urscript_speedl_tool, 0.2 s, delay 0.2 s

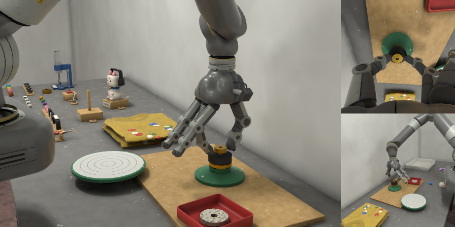R 112 356 972, 0 100 0, -90 0 -43, 37, tips 0 -32 176, 30 124 157, 0 29 178, -30 122 159. Camera 453, 0 28 96, 100 1 0

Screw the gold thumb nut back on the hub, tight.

speedl(in_tool([0.000, 0.000, 0.000, 0.00, 0.00, 0.00]), a=5)
rq_move(216)
set_thumb([0.000, 0.010, 0.001])
set_index([0.000, 0.004, 0.001])
set_middle([0.000, -0.029, 0.005])
set_ring([0.000, -0.002, 0.001])
